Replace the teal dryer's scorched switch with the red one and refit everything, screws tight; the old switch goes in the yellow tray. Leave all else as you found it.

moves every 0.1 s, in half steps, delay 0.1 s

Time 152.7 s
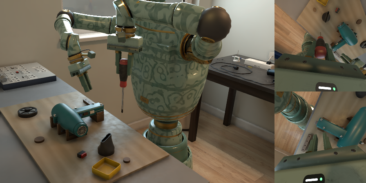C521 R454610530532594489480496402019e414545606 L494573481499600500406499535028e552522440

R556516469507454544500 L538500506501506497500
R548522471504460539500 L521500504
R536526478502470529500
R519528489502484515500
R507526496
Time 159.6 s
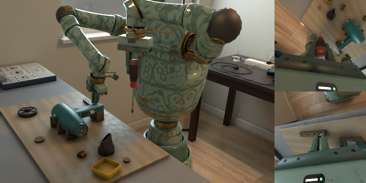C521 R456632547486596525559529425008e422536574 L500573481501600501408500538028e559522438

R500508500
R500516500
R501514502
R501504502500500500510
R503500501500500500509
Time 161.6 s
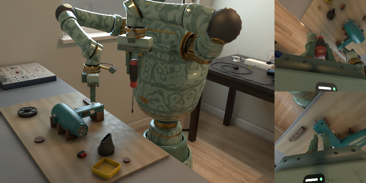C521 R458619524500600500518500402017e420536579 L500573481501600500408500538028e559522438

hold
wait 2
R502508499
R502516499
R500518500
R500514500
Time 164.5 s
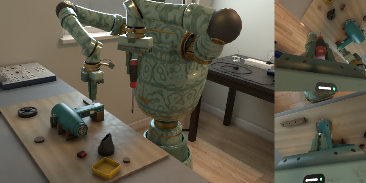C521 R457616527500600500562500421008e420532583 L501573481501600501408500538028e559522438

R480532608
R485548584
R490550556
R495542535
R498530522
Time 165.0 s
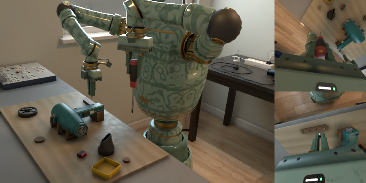C521 R452624550500600499562499422008e415535603 L500573481501600501408500538028e559522438

R500514512
hold
R500500500
hold
hold
hold
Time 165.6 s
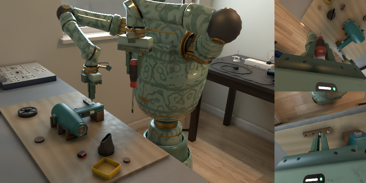C521 R452629553500600500562500421008e415538605 L500573481501600501408500538028e559522438

R502508499
R501516497
R499516498
R500512500
hold
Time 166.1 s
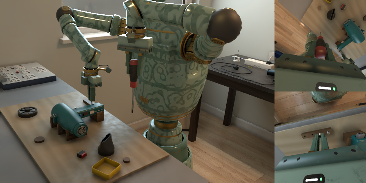C521 R452632553500600500562500422008e414540603 L500573481501600501408500538028e559522438

hold
hold
R500510500e501498490
R500518500e500506488
R500512500
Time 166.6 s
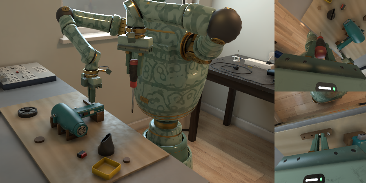C521 R452634553500600500562500421008e414540602 L500573481501600500408500538028e559522438

R501504502500500500509
hold
R503498501
hold
hold
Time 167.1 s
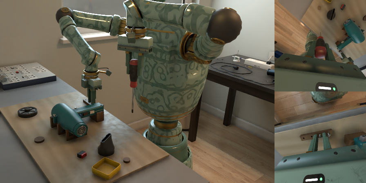C521 R452635553500600500562500421017e414541602 L500573481501600501408500538028e559522438

R500490500
R500478496
R493448472500506500500
R485424442500514500500
R481430417500520500500
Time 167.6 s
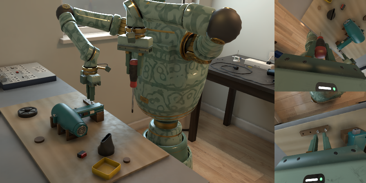C521 R451627549500600500559500419017e415537601 L500573482501600500408500538028e559522438

R476450401500524500500
R474472393500526500500
R473488391500526500500
R476498405498522501500
R482504423498518501500
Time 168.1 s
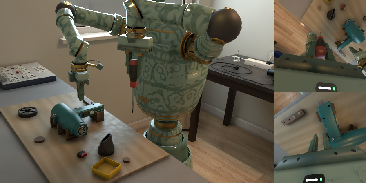C521 R444617521500600501540501408017e419533585 L500573481501600500408500538028e559522438

R487504448498514501500
R491502468498508501500
R496500484
hold
hold
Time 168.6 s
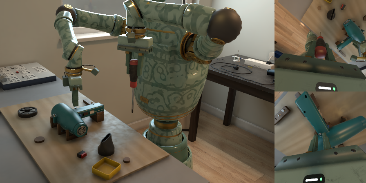C521 R441618511500600500532500405017e422536575 L500573481501600501408500538028e559522438

hold
hold
R500512500500502500500
R500522500
R501522502
R499514503
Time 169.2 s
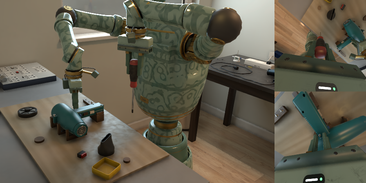C521 R441621511500600500531500405017e422537574 L500573481501600501408500538028e559522438

R501508502
R501504502498500501490
hold
hold
hold
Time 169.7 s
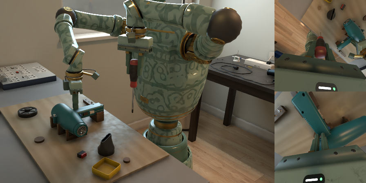C521 R441622511500600499531499405008e421538575 L501573481501600501408500538028e559522438

R500502500502496499497
R500502500502474499504
R500502500500448500500
R500502500500436500500
R500500500501440502500
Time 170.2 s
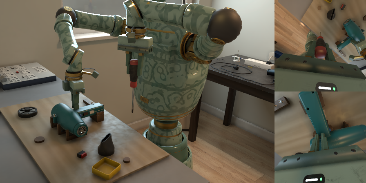C521 R441622511500600500554500416008e421538574 L501573482501600500408500538028e559522438

R498494501501462502500
R500488500
R500488500
R501494502
hold
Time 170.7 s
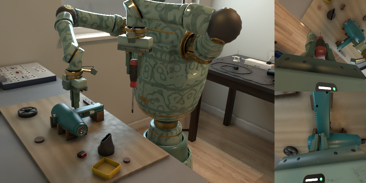C521 R441621511500600500572500430008e422536574 L501573481501600501408500538028e559522438

hold
hold
R501486502
R501470506
R505464536500502500500
R511470572500508500500
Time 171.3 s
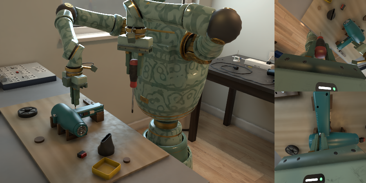C521 R441617512500600500571500430008e422534575 L500573481501600501408500538028e559522438

R513482596500510500500
R513494605502510499500
R514506607502512499500
R515516604502512499500
R515532600502508499500
